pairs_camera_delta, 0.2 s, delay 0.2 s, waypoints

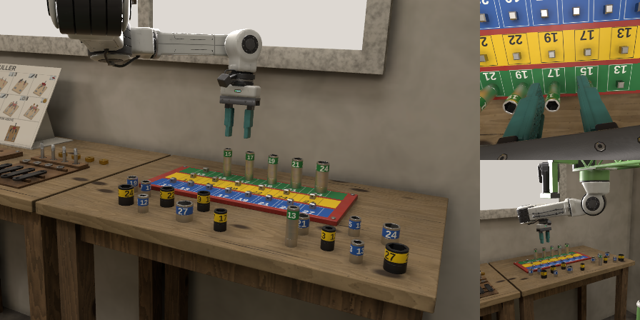R -5 -71 1225, -7 99 16, -95 -11 29, 40. Base. Camera 356, 4 -97 -24

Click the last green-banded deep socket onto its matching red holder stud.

position x=+34 y=+30 z=-85 rotation rx=-0.5 ry=-0.2 rz=-0.1 | base forward=+0 left=+0 turn_left=+0.0
